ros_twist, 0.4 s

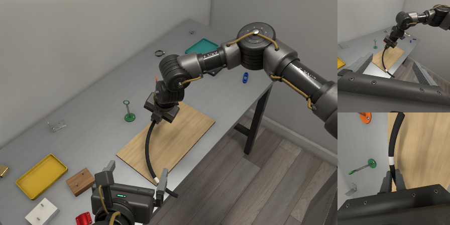R 677 -248 879, 37 -3 -93, -92 -18 -36, 11. L 476 45 1135, 40 -83 -39, -90 -43 -1, 110. Camera 220 241 1688, 41 -51 -76, -81 -59 -4

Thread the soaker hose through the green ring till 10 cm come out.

right_twist: {linear: {x: 0.020, y: 0.075, z: 0.010}, angular: {x: -0.11, y: -0.07, z: 0.72}}
right_gripper: {position: 0.000}
left_twist: {linear: {x: 0.000, y: 0.000, z: 0.000}, angular: {x: 0.00, y: 0.00, z: 0.00}}
left_gripper: {position: 0.110}
